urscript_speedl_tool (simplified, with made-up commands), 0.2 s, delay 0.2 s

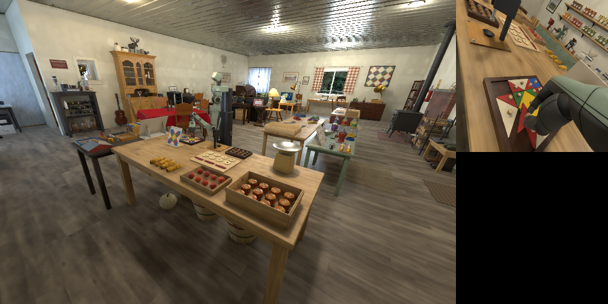R -449 672 2253, -1 100 -2, 0 -2 -100, 0, tips 20 43 148, 22 69 151, 8 53 81, -14 50 71. Base. Camera 756, 1 38 92, 100 -3 0

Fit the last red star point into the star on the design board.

speedl(in_tool([-0.003, -0.001, 0.009, 0.00, 0.00, 0.00]), a=5)
rq_move(255)
set_thumb([0.000, 0.000, 0.000])
set_index([-0.003, 0.009, -0.003])
set_middle([0.000, 0.000, 0.000])
set_ring([0.000, 0.000, 0.000])
set_base([0.000, 0.000, 0.00])
